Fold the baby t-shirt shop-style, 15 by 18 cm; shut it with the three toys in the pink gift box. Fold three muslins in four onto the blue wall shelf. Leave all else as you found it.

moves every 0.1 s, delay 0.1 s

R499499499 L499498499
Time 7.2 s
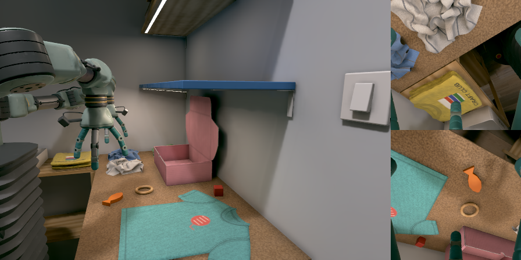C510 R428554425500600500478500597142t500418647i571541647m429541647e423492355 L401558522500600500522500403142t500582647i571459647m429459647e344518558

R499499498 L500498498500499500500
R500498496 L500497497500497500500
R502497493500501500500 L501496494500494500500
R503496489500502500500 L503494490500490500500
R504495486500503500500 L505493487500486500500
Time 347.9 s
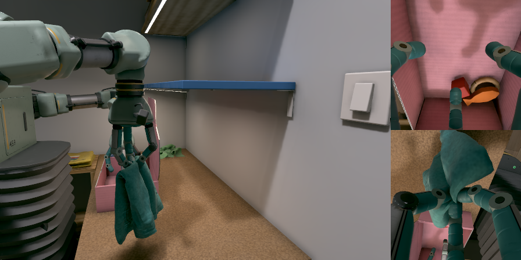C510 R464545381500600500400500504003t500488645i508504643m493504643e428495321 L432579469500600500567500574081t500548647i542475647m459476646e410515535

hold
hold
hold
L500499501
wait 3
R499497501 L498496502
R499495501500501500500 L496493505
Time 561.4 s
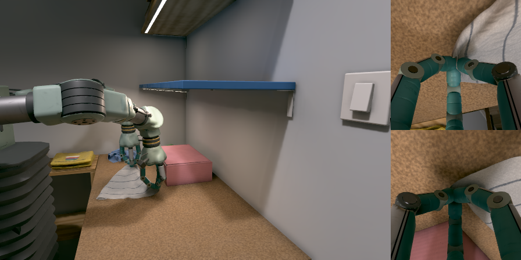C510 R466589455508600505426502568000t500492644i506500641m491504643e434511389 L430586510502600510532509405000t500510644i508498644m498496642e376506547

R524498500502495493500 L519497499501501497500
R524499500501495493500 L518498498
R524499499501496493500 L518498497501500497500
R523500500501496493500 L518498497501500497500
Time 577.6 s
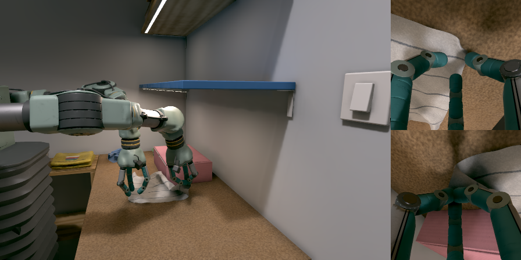C510 R492584453522594527416504554000t500492644i506500641m491504643e435516383 L447588445501600502447502415027t500522647i519489647m481489647e407508499

L505503505t500505500i505497500m495497500
L504506505t500504500
L503507503i503498500m497498500
L502504502t500502500
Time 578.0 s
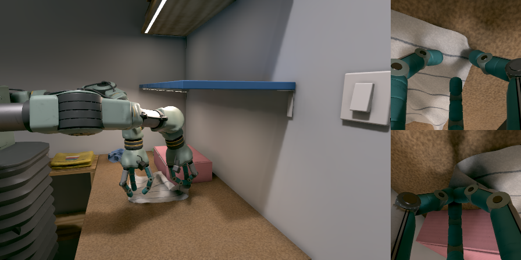C510 R492584453522594527416504554000t500492644i506500641m491504643e435516383 L449590447501600502447502415039t500528647i524486647m476486647e407510499

L500501501
hold
hold
L499499500
hold
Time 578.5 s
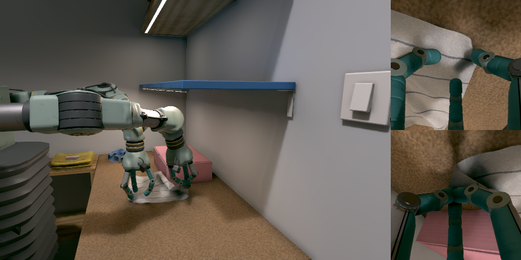C510 R492584453522594527416504554000t500492644i506500641m491504643e435516383 L450591447501600502447502415043t500529647i525485647m475485647e407511499

L499500500
L499501500
L499503500
L499503500
L498503500
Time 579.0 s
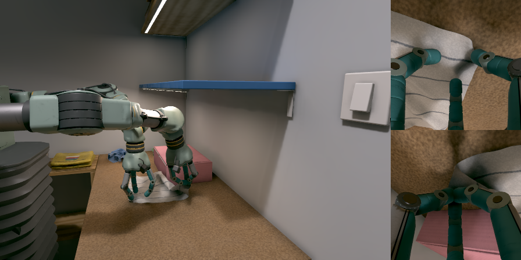C510 R492584453522594527416504554000t500492644i506500641m491504643e435516383 L450593447501600502447502415043t500529647i525485647m475485647e408512499

L498503500
L498503500
L499503501
L499503501
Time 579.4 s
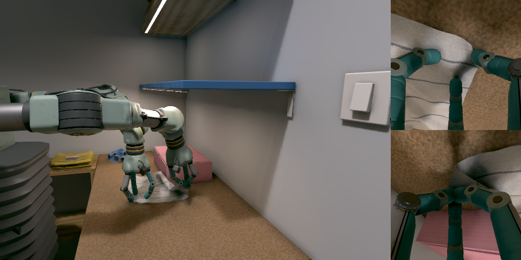C510 R492584453522594527416504554000t500492644i506500641m491504643e435516383 L450594447501600502447502415043t500529647i525485647m475485647e408512499

L499503500
L499503500
L499499500
hold
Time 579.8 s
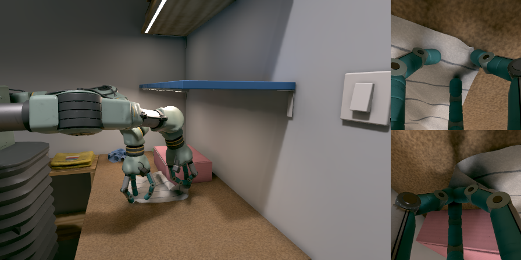C510 R492584453522594527416504554000t500492644i506500641m491504643e435516383 L450595447501600502447502415042t500529646i525485647m475485647e408513499

L499498501500500500500
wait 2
L499499500t500501500
hold
L499500500
